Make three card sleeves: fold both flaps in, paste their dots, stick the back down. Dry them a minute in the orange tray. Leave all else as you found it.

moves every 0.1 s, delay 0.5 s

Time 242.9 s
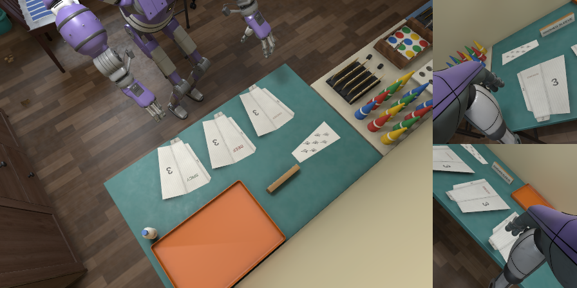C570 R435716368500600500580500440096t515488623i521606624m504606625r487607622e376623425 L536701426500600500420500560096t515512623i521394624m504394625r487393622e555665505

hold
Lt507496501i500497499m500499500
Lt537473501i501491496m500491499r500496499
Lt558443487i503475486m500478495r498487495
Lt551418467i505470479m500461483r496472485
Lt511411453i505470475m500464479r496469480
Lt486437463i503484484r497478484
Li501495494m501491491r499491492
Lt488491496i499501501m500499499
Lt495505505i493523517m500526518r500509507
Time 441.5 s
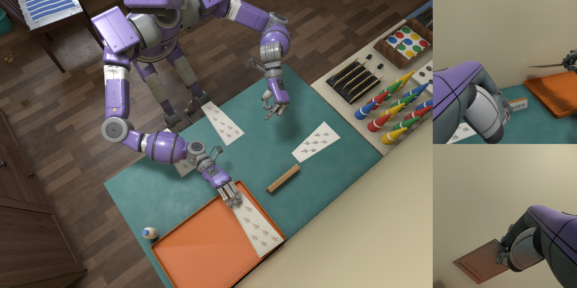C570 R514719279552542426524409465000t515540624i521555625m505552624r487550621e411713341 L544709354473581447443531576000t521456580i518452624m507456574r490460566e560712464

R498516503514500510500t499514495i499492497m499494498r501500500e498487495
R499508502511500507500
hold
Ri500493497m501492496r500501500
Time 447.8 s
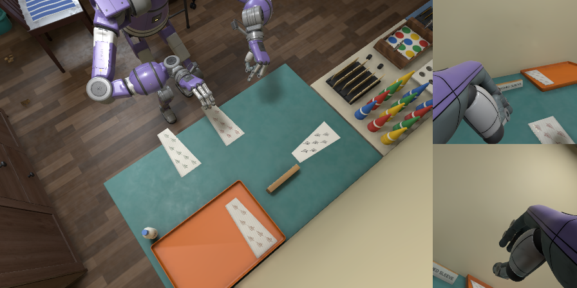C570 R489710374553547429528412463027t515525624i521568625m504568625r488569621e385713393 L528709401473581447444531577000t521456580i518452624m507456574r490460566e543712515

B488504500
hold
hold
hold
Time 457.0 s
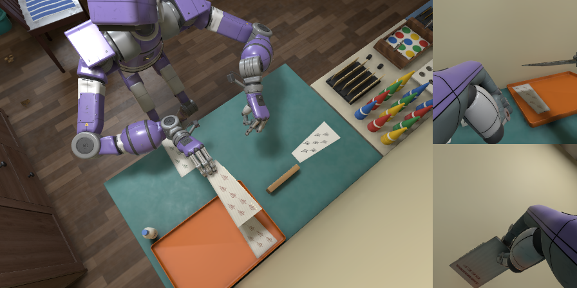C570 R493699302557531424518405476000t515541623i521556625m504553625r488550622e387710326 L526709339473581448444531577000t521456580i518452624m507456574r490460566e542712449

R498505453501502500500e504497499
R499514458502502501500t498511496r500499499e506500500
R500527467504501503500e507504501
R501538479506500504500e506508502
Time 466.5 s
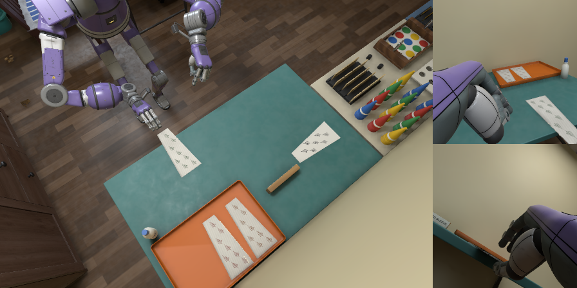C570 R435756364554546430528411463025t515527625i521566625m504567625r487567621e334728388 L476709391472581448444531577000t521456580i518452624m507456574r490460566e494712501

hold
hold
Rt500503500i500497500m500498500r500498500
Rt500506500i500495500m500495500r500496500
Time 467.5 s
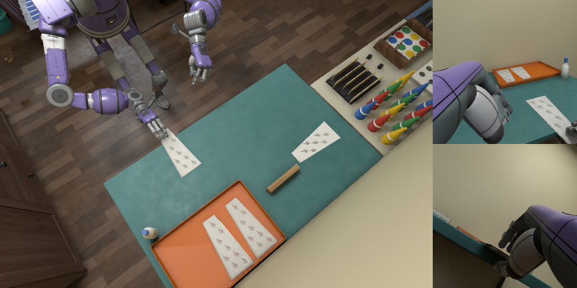C570 R441756356554547430528412463018t515530625i521563625m504564625r487564621e339727387 L476709391472581448444531577000t521456580i518452624m507456574r490460566e494712501

R500500500t500503499i499497499m500499500r500493500
Rt501509496i499494497m501498498
Rt502516493i499491495m501496497
Rt502517494i499490496
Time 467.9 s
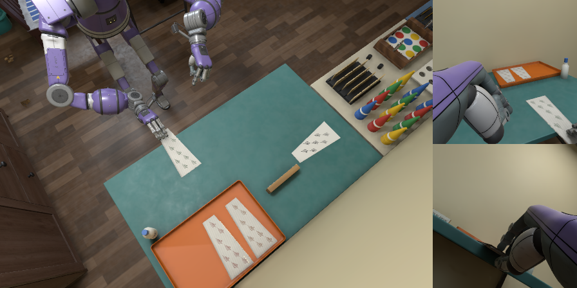C570 R441756356554547430528412463007t515536625i521558626m504558625r487560621e339727387 L477709391472581448444531577000t521456580i518452624m507456574r490460566e494712501

R500499500t501515495r501497499
R500490500t501514495m500495498
R500478500
R500467500500500500500m500496498e494486492
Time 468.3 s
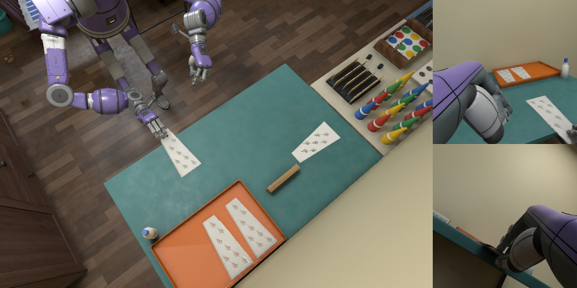C570 R441756356554546430528411463004t515538624i521556626m504557625r487554622e339727387 L477709391472581448444531577000t521456580i518452624m507456574r490460566e494712501

R500460500498500499500e495484491
R500455500497500497500e495483491
R500453500496500497500i500489496r500498499e496484492
R500451500496500497500e497483492
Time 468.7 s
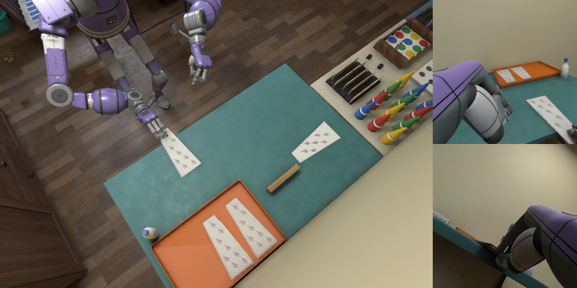C570 R441753356554546429528411463001t515540624i521556625m504556625r488553622e338726386 L477709391472581448444531577000t521456580i518452624m507456574r490460566e494712501

R500450500496500497500e498483493
R499452500496500496500e498484493
R500452500496500496500e500485494
R500452500496500497500e501483494
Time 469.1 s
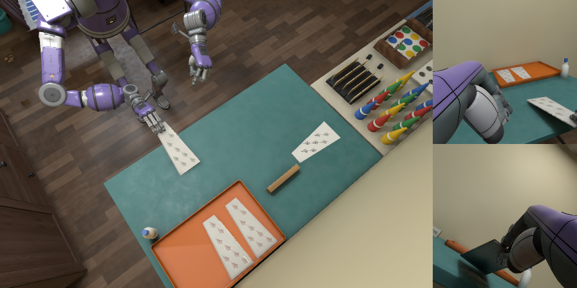C570 R441736356555543428526410466000t516541623i521556625m504555624r488552621e336719383 L477709391472581448444531577000t521456580i518452624m507456574r490460566e494712501

R500453500496500497500e501482494
R500471500497500498500t500510496r500497499
R500490500
R500499500
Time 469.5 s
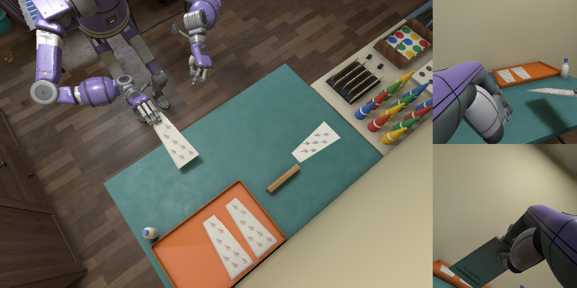C570 R441715356557536426522407471000t516542623i522556626m504555624r488553621e335712380 L477709391472581448444531577000t521456580i518452624m507456574r490460566e494712501

hold
Rr501496498
hold
hold
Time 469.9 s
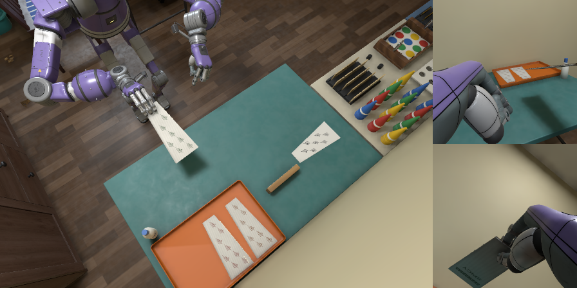C570 R441700356557531424519405475000t516541623i522556626m504555624r487552621e335707378 L476709391472581448444531577000t521456580i518452624m507456574r490460566e494712501

hold
R500500499
hold
hold
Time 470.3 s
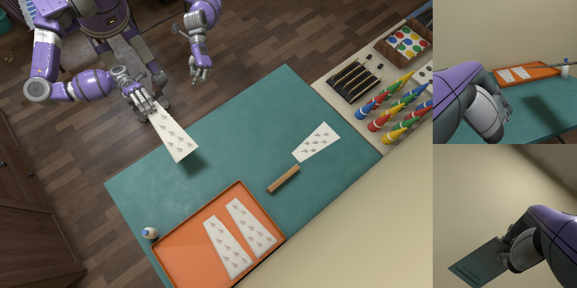C570 R441699356558531424519405476000t516541623i522556626m504555624r487552621e335707378 L476709391472581448444531577000t521456580i518452624m507456574r490460566e494712501

hold
B503499500
B511497500
B522494500
B534491500
R501502498 B545488500
B553486500
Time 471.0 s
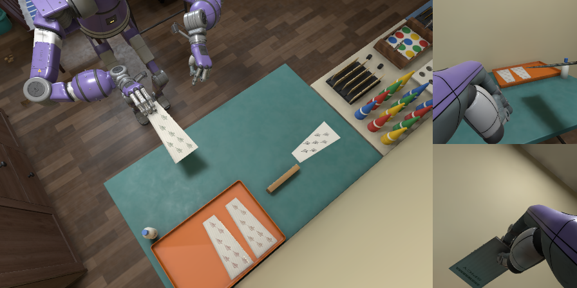C570 R441699356558531424519405476000t516541623i522556626m504555624r488552621e335707378 L476709391472581448444531577000t521456580i518452624m507456574r490460566e494712501

Rt500510497i499488495m500499500 B559484500
B563483500
B565483499
B564483499
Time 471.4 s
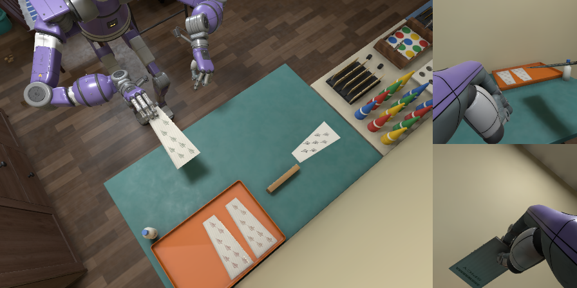C570 R445699346558531424519405476000t516541623i522556626m504555624r488552621e340707365 L480709381472580447444531577000t521456580i518452624m507456574r490460566e498712488

B561484500
B556485500
B550486500
B541489500
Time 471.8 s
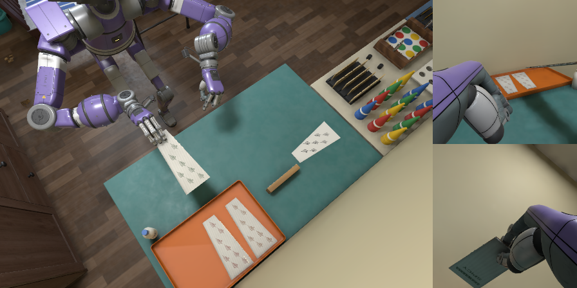C570 R454700321558531424519405476000t516541623i522555625m504555624r488552621e350707340 L490709357472581448444531577000t521456580i518452624m507456574r490460566e508712463

B531492500
B519495500
B508498500
hold
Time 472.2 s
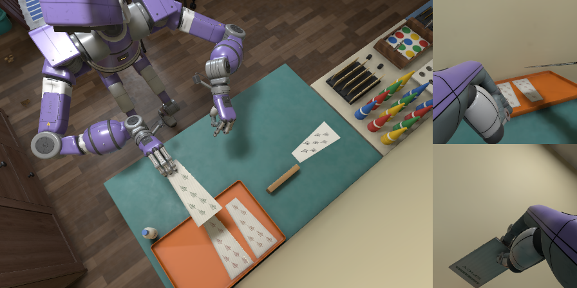C570 R464700297557531424519405475000t516541623i522555625m504555624r488552621e359707317 L499709332472581448444531577000t521456580i518452624m507456574r490460566e517712440

hold
hold
hold
hold
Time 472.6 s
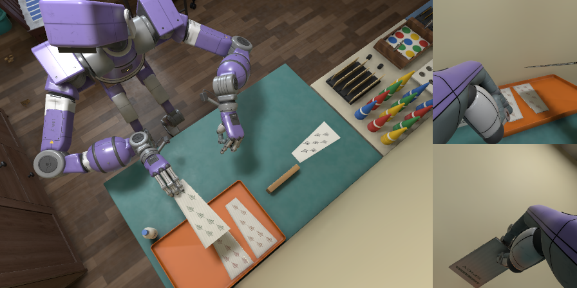C570 R468700285557531424519405475000t516541623i522555625m504555624r488552621e362707308 L504709320472581448444531577000t521456580i518452624m507456574r490460566e521712430

hold
R501500480500501500500
R502500459500503500500
R502500449500504500500e501493498
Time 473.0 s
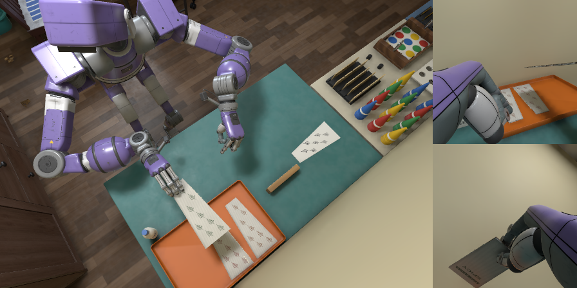C570 R468700286557531424519405476000t516541623i522555625m504555624r488552621e362707308 L503709321472581448444531577000t521456580i518452624m507456574r490460566e521712431

R502500451500503500500t499510497e504493498
R502501451500503500500e506495498
R502504453501503500500e510497498
R503514457502503501500
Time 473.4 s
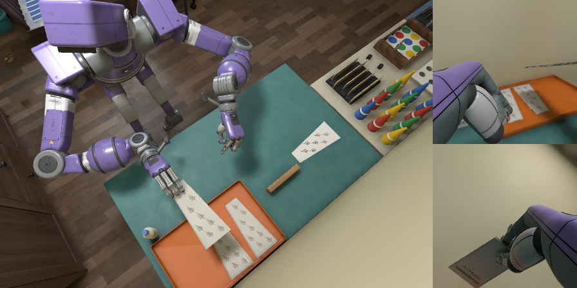C570 R468700280556531423518405475000t516541623i522555625m504555624r488552621e362707308 L503709321472581448444531577000t521456580i518452624m507456574r490460566e521712431

R503526465504503503500
R502539479506502504500
R502544490508501505500e506510503
R502546496508500505500e505509503
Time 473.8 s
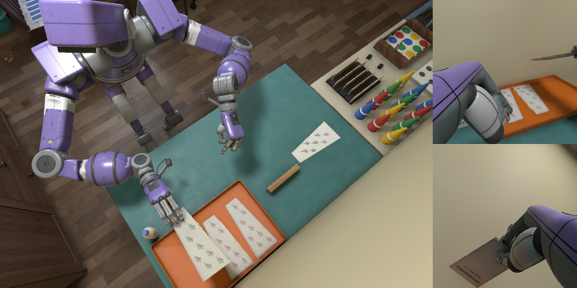C570 R469700259553531421517405474000t516541624i522555625m504555624r488552621e364704307 L503709321472581448444531577000t521456580i518452624m507456574r490460566e521712431

R501544498508500505500e504509503
R499537501507500505500e501509503
R498530504507500504500e500505502
R497525506507500504500
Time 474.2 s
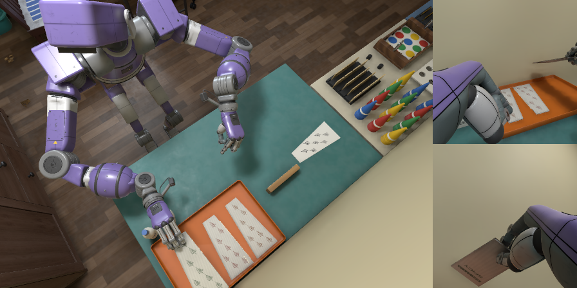C570 R470713247549538421520408468000t516540624i522555625m504555624r488552621e368708308 L503709321472581448444531577000t521456580i518452624m507456574r490460566e521712431

R496525506508500505500
R497521504512500507500t499512495i498488495m500498500r501496498
R498515503515500509500
R499507502511500507500
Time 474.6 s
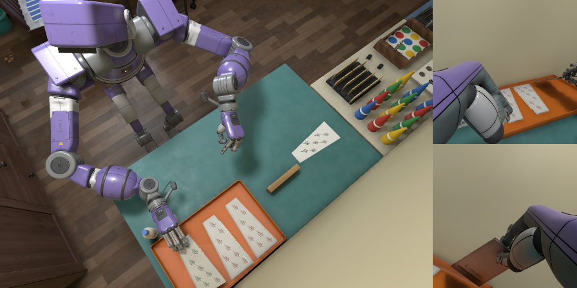C570 R470730246546550426527413458000t516540624i522555625m504555624r488552621e369711309 L503709321472581448444531577000t521456580i518452624m507456574r490460566e521712431

hold
Rt501516495i499490496r500498499
hold
R500502500502500501500t501512496i499493497m500498499r500498499
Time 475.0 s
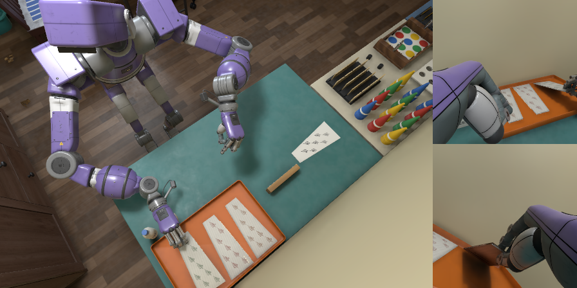C570 R468740249541563434533423446001t515538624i522554625m504554625r488551621e368711309 L503709321472581448444531577000t521456580i518452624m507456574r490460566e521712431

R499504501507500504500t500504499i500497499m500499500r500499500
R499507501512500507500t500499500i501500500m500501500r501500500
R498508502514500509500i500501500r500501500
R498507503513500508500t500501499i500501499m500501499r500502500e504482495
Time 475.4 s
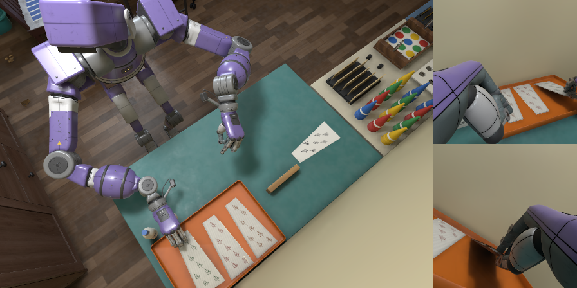C570 R468741249538569438536427442003t515537624i521554625m504555625r488552621e368710309 L503709321472581448444531577000t521456580i518452624m507456574r490460566e521712431

R499505502513500508500t500501499i500502499m500501499r500503500
R500505500513500508500t500497499i500506500m500506500r500508500
R501505499514500509500t500491499i500511501m500510500r500514500
R502505498514500509500t500493500
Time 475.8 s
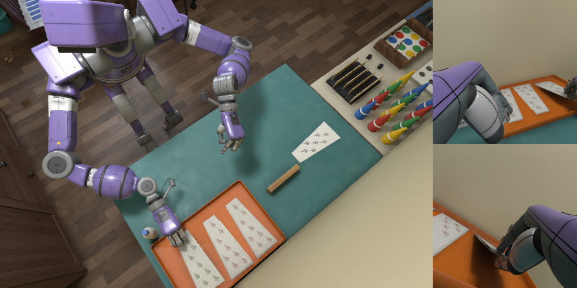C570 R468743250534577446541436435010t514532625i522556625m504557626r488552621e369706307 L503709321472581448444531577000t521456580i518452624m507456574r490460566e521712431

R502504498514500508500
R502503498513500507500
R501501499510500506500i500501500
R500498501505500504500
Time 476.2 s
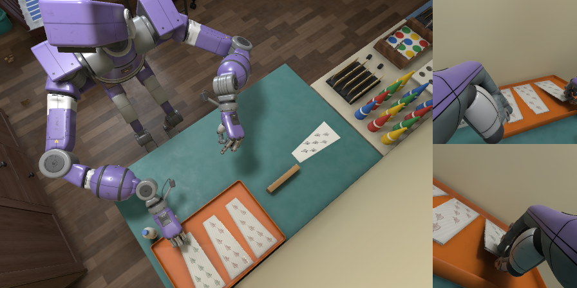C570 R467747251524589461547454425014t514531624i521560625m504561625r488558621e372700306 L503709321472581448444531577000t521456580i518452624m507456574r490460566e521712431

R499490502501500501500
R498483502496500497500
R497481501487500492500
R498483502478500486500e476511500
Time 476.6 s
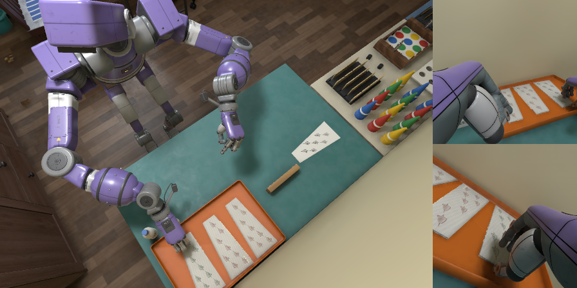C570 R467748251513597479551475418027t514525624i521567625m504568625r488568621e378695306 L503709321472581448444531577000t521456580i518452624m507456574r490460566e521712431

R499484503473500483500e477519502
R499483503472500482500e481525505
R500471501473500482500e487522505
R501459500473500482500e491516504
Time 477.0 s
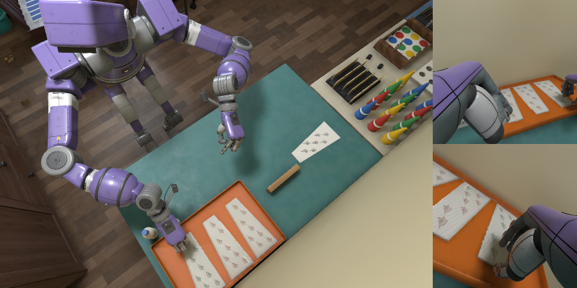C570 R467744251514596477551473418028t515525624i521568625m504568625r488568621e374694305 L503709321472581448444531577000t521456580i518452624m507456574r490460566e521712431

R501455501473500483500e495514504
R500456506474500484500e497512504
R495466521484499490500e492504502
R490475536495499497500e485497500
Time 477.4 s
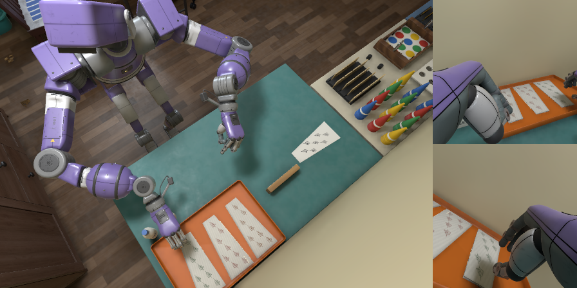C570 R467735251534576444540435436028t515525624i521568625m504568625r488568621e366702307 L503709321472581448444531577000t521456580i518452624m507456574r490460566e521712431

R486486546503500502500e481494500
R486494547506500504500e485495501
R491499531505500503500
R496501511
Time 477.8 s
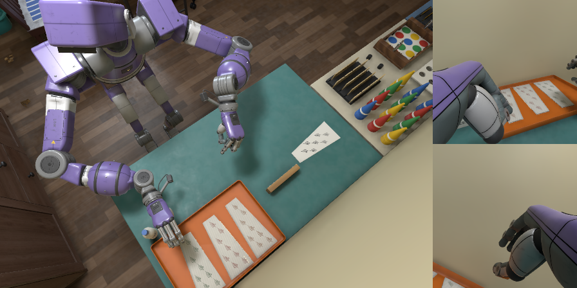C570 R467716252547542423522409464028t515525624i521568625m504568625r488568621e364706308 L503709321472581448444531577000t521456580i518452624m507456574r490460566e521712431

hold
hold
hold
hold
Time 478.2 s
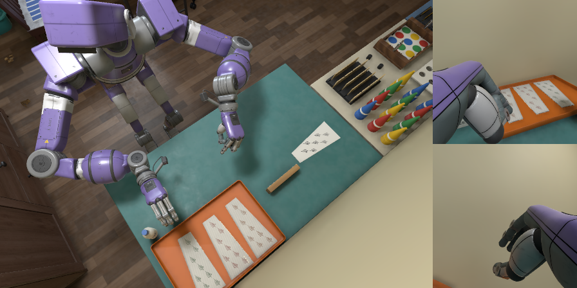C570 R462710270547546425525411461028t515525624i521568625m504568625r488568621e357704308 L503709321472581448444531577000t521456580i518452624m507456574r490460566e521712431

hold
R500500501
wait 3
Rt500495500i500506500m500505500r500506500
Rt500489500i500511500m500511500r500512500
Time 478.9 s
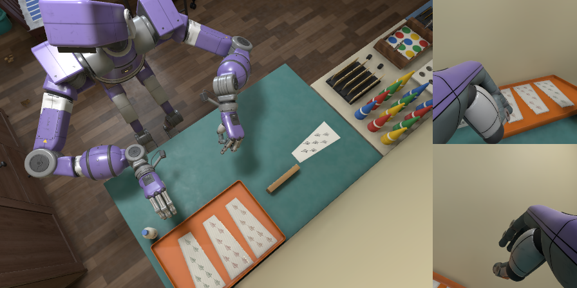C570 R461711271547547425525412460028t515525624i521568625m504568625r488568621e357704308 L503709321472581448444531577000t521456580i518452624m507456574r490460566e521712431

Rt501484500i500516500m500516500r500516500
Rt501482500i500517500m500518500r500518500
Rt500482500i500518500m500518500r500518500
Rt500482500i500518500m500518500r500518500
Rt500483498i500514499m500517500r500516500
Ri500510498r500511500
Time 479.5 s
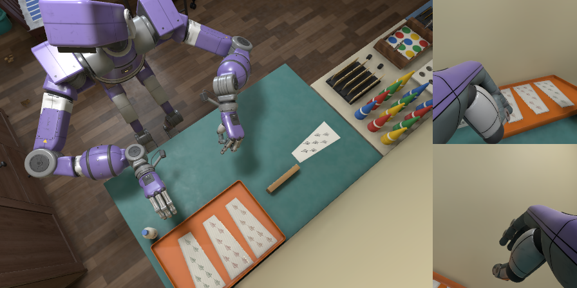C570 R461711271547547425525412460042t514519624i521575626m504575625r488576621e357704308 L503709321472581448444531577000t521456580i518452624m507456574r490460566e521712431

hold
hold
hold
hold
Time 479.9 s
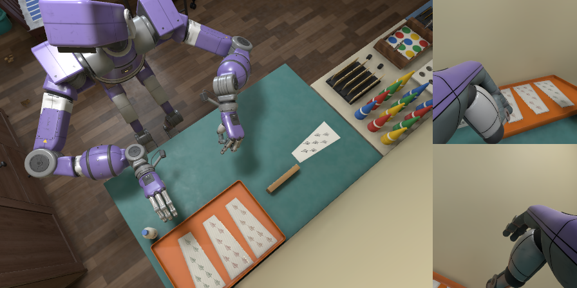C570 R461711271547547425525412460088t515496625i521600626m504598626r488599622e357704308 L503709321472581448444531577000t521456580i518452624m507456574r490460566e521712431

hold
hold
hold
hold
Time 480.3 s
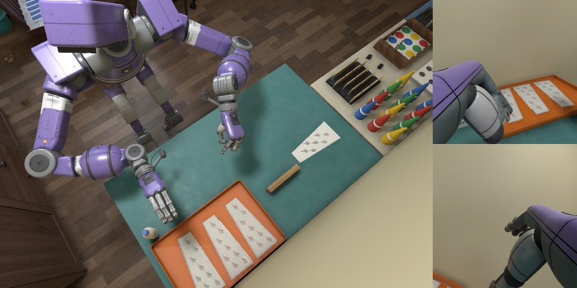C570 R461711271547547425525412460096t515488623i521604625m504606625r488607622e357704308 L503709321472581448444531577000t521456580i517452625m507456574r490460566e521712431

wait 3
Lt500499501i499498501
Lt499500512i499486503m499500508r500500503
Lt497514535i499466504m498492528r500502519
Lt495541542i501456502m497466546r498481546
Lt495553530i503458499m498443541r497448552
Li504467495m499452523r497434534
Lt499521499m501470504r500457512
Lt500508498m500486500r500480499
Lr500491498
hold
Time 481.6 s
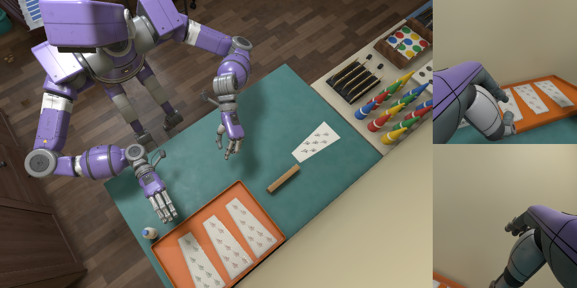C570 R461711271547547425525412460096t515488623i521604625m504606625r488607622e357704308 L503709321472581448444531577054t516490625i518414629m503428620r488444612e521712431

Lm500499500
hold
hold
hold
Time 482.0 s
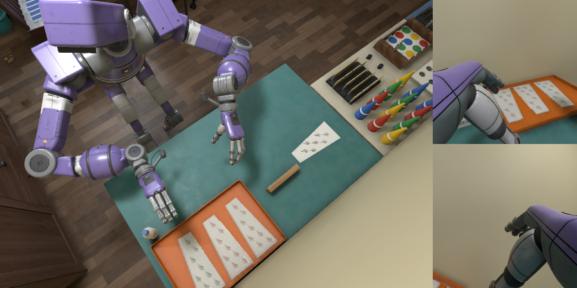C570 R461711271547547425525412460096t515488623i521604625m504606625r488607622e357704308 L503709321472581448444531577096t515511623i521394624m504395626r487397622e521712431

hold
hold
hold
hold
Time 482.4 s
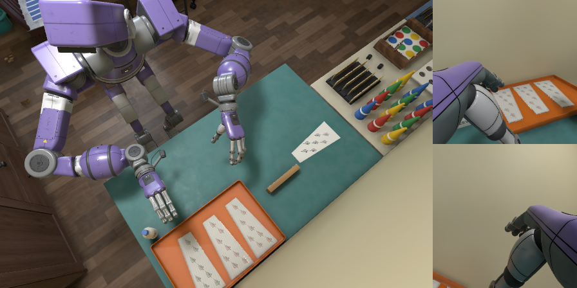C570 R461711271547547425525412460096t515488623i521604625m504606625r488607622e357704308 L503709321472581448444531577096t515512623i521394624m504394626r487393621e521712431

hold
hold
hold
hold
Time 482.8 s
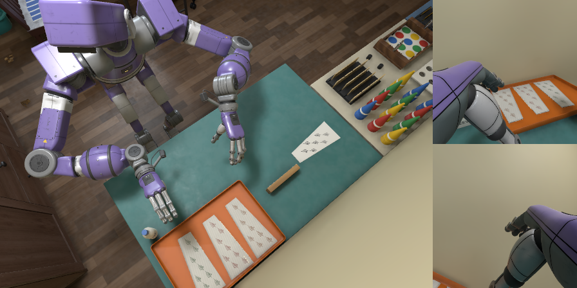C570 R461711271547547425525412460096t515488623i521604625m504606625r488607622e357704308 L503709321472581448444531577096t515512623i521394624m504394626r487393621e521712431

hold
hold
hold
hold
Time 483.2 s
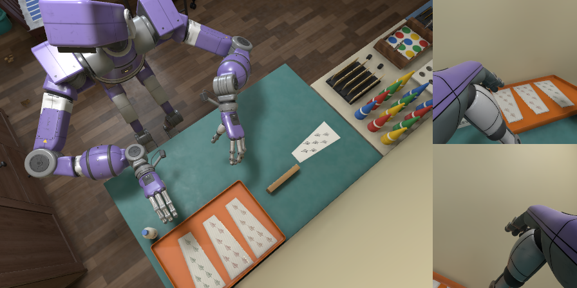C570 R461711271547547425525412460096t515488623i521604625m504606625r488607622e357704308 L503709321472581448444531577096t515512623i521394624m504394626r487393621e521712431

hold
hold
hold
hold
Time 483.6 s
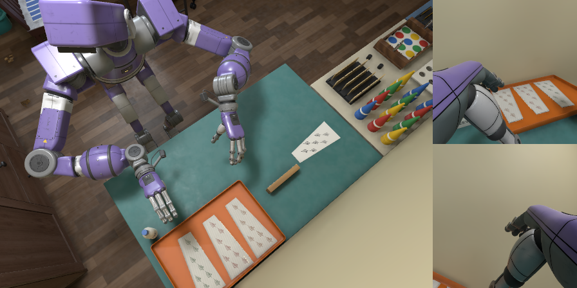C570 R461711271547547425525412460096t515488623i521604625m504606625r488607622e357704308 L503709321472581448444531577096t515512623i521394624m504394626r487393621e521712431

hold
hold
hold
hold
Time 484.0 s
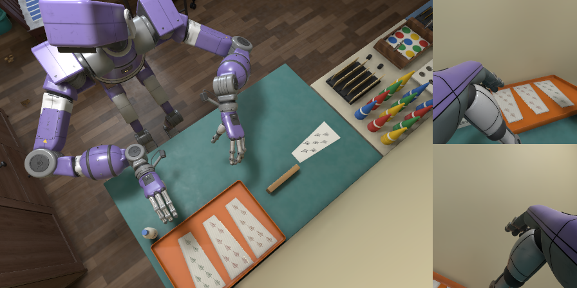C570 R461711271547547425525412460096t515488623i521604625m504606625r488607622e357704308 L503709321472581448444531577096t515512623i521394624m504394626r487393621e521712431

hold
hold
hold
hold
